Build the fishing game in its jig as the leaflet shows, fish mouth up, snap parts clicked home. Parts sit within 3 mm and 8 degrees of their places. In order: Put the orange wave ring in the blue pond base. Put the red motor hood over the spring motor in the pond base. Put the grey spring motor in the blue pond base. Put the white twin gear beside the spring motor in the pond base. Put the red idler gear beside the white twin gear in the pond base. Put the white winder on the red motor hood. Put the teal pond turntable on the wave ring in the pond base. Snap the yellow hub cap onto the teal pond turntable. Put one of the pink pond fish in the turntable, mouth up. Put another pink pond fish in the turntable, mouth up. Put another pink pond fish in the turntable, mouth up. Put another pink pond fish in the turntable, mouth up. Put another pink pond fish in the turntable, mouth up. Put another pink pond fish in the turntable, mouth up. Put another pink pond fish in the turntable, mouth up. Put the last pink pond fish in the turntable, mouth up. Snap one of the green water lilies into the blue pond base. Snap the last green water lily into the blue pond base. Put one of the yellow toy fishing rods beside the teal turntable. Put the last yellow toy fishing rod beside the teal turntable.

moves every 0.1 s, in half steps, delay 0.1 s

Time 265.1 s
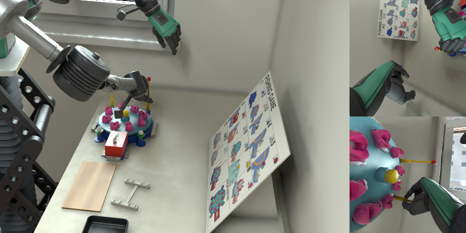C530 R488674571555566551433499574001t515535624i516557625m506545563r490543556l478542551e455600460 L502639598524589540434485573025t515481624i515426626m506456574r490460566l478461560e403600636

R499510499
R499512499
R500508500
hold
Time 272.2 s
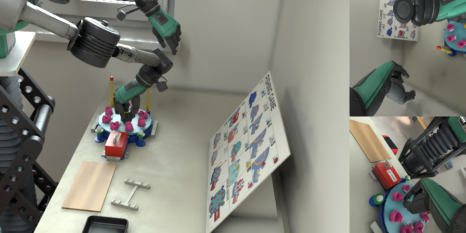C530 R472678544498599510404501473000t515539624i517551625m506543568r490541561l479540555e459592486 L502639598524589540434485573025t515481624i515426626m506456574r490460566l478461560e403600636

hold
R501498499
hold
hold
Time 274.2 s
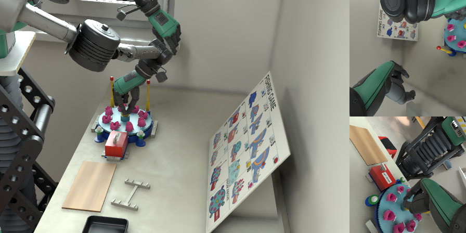C530 R471671545498599510404501473000t515539624i517550625m506543568r490541561l479540555e459593484 L502639598524589540434485573025t515481624i515426626m506456574r490460566l478461560e403600636

R499472490t500488501i498514502m500500503r500500502l500500502
R496450468t500474501i498529501m500500505
R490434445t500472500i498531500m500500505
R488426424m500500502r500500502l500500502
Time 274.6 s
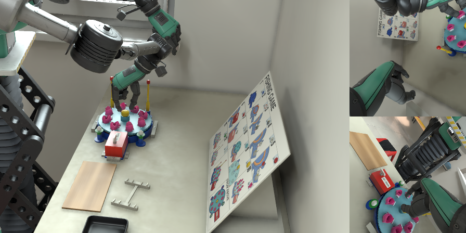C530 R471664541499599510404501473020t515521625i516571627m506543572r490541563l478540556e461591478 L502639598524589539434485573025t515481624i515426626m506456574r490460566l478461560e403600636

R487424411t500492499m500500501
R485426404m500500501r500500502
R484430403l500500501
R484438405i500499499r500499501
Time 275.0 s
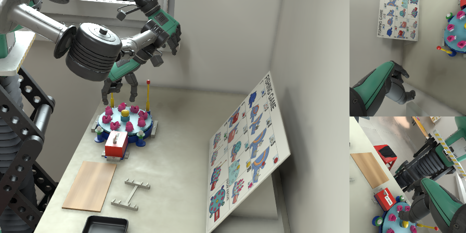C530 R468648523499599511404502473040t515509624i515585626m506543574r490541565l478540558e463585456 L502639598524589539434485573025t515481624i515426626m506456574r490460566l478461560e403600636

R485448415t500501500
R488464438r500499501l501499501
R494478463
R497492483
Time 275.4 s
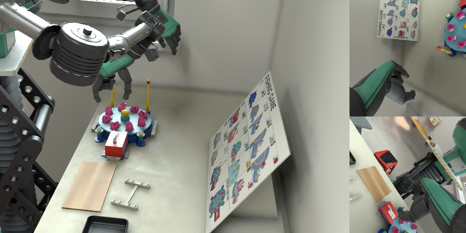C530 R465639507499599511404502473039t515509624i515584625m506543574r490540566l479539559e459580438 L502638598524589540434485573025t515481624i515426626m506456574r490460566l478461560e403600636

R499498493
hold
hold
hold
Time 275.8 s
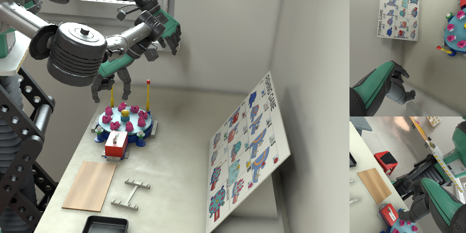C530 R465638506498599510404501473039t515509624i515584625m506543574r490540566l479539560e459579436 L502639598524589540434485573025t515481624i515426626m506456574r490460566l478461560e403600636

hold
hold
hold
hold
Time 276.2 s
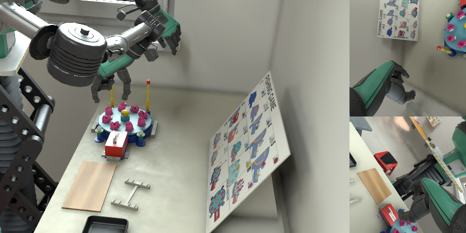C530 R465638506498599510404501473039t515509624i515584625m506543574r490540566l479539560e459579436 L502639598524589540434485573025t515481624i515426626m506456574r490460566l478461560e403600636

hold
hold
hold
hold
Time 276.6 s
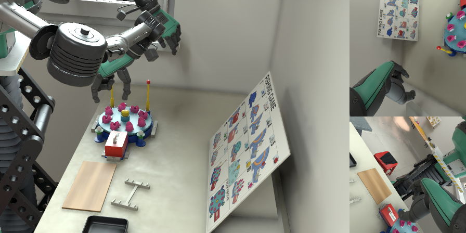C530 R465638506498599510404501473039t515509624i515584625m506543574r490540566l479539560e459579436 L502639598524589540434485573025t515481624i515426626m506456574r490460566l478461560e403600636

done
